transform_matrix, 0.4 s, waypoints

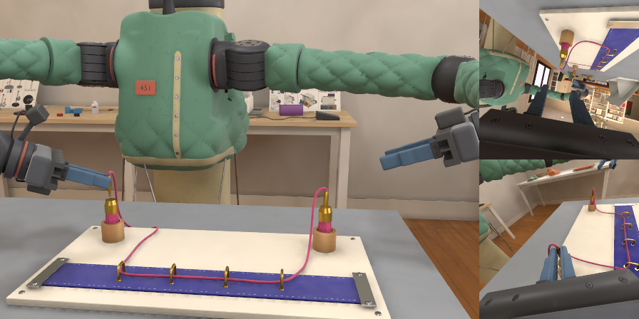R 662 76 125, -51 77 -37, 83 55 0, 7. L 661 561 182, -26 -89 -37, 96 -28 1, 40. Camera 1350 447 334, -96 -17 -23, -18 98 0
right matrix: -0.205 0.834 -0.512 0.662 0.313 0.552 0.773 0.076 0.928 -0.002 -0.374 0.125; gripper: 0.007
left matrix: 0.111 0.959 -0.260 0.661 0.358 -0.282 -0.890 0.561 -0.927 0.005 -0.375 0.182; gripper: 0.040

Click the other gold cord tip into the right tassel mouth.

right matrix: -0.205 0.834 -0.512 0.663 0.313 0.551 0.773 0.076 0.927 -0.002 -0.375 0.109; gripper: 0.000
